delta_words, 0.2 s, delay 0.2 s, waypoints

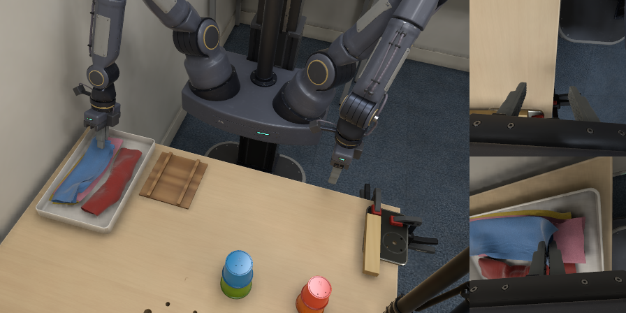R -343 941 826, -13 95 -29, 37 32 87, 4. L 327 872 702, 0 100 0, 33 0 95, 64. Base. Camera 988, 4 76 64, 100 -6 0

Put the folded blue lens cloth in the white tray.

R right 1 down 8 away 2 tipaway 9 tipright 4 open 25 L right 1 down 1 tipaway 0 open 1 B500499500
